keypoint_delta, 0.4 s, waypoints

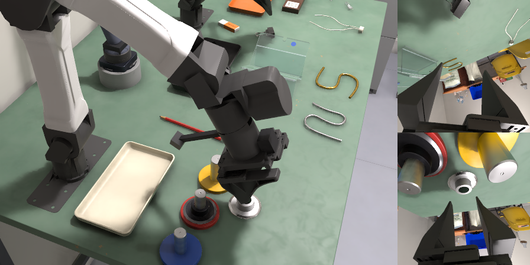R 87 605 491, 46 88 -15, 32 -1 95, 44. L 212 537 1036, 55 79 -27, 78 -37 51, 75. Camera 657, 1 69 72, 100 -1 0

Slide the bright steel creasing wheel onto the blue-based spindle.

R504530503501499501502498501
